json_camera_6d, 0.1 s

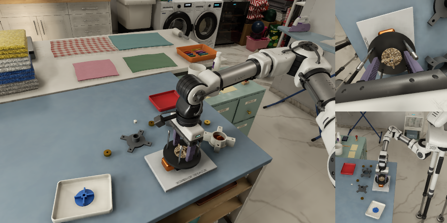R 48 122 695, -7 80 60, -50 -55 67, 64. Base. Camera 582, 7 -80 -60
{"arm": {"position": [0.048, 0.122, 0.695], "rotation": [-0.865, 0.251, -0.434, -0.497, -0.546, 0.675], "gripper": 0.064}, "base": [0.000, 0.000, 0.000]}

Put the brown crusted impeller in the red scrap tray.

{"arm": {"position": [0.048, 0.121, 0.695], "rotation": [-0.865, 0.248, -0.436, -0.496, -0.544, 0.677], "gripper": 0.024}, "base": [0.000, 0.000, 0.000]}
